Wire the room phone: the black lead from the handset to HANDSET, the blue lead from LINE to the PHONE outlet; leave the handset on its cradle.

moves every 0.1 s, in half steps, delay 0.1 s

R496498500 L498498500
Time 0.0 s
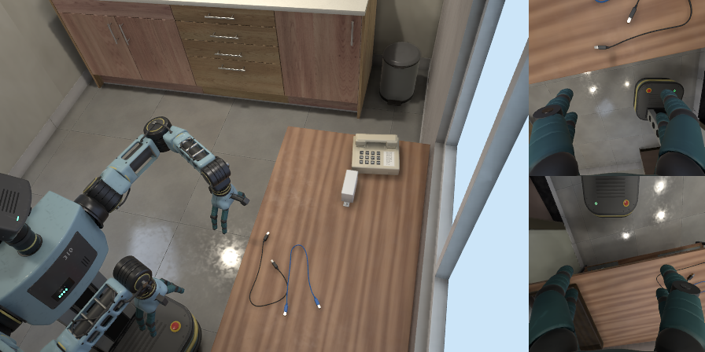C553 R392791362500600500548500588112t519434631i519566631m481566631r481434631e340746307 L432811447500600500452500413112t519566631i519434631m481434631r481566631e380769501

B500501500
B501504500
R498500500 B501509501
B502514501
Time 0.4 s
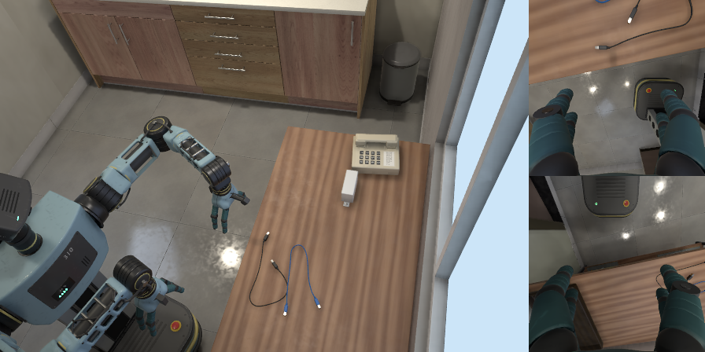C553 R393790362500600500548500588112t519434631i519566631m481566631r481434631e340746308 L433811448500600500452500413112t519566631i519434631m481434631r481566631e380769502

B502518501
B503522501
B504527501
B505531502
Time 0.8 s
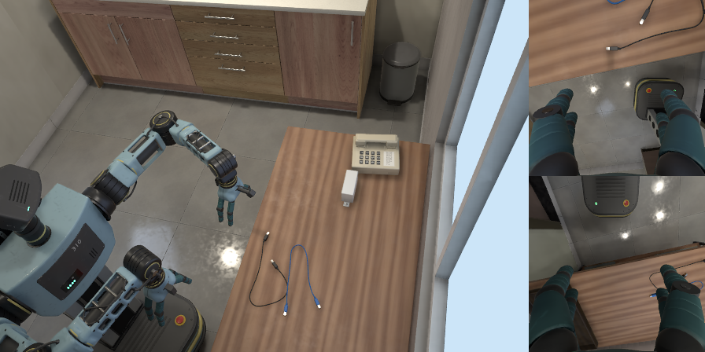C553 R397791368500600500548501588112t519434631i519566631m481566631r481434631e345746314 L437811454500600500452500412112t519566631i519434631m481434631r481566631e384769508

B505534502
B505538502
L496498499 B505542502
B506546503
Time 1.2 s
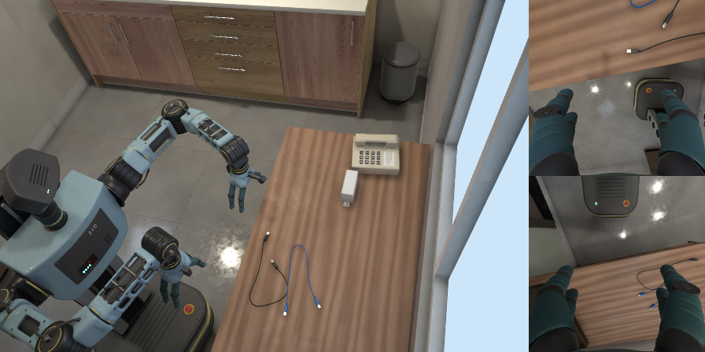C553 R407791382500600500547501588112t519434631i519566631m481566631r481434631e354746326 L447811468500600500452500412112t519566631i519434631m481434631r481566631e392769520

B506549503
B507552503
B507554503
B508557503
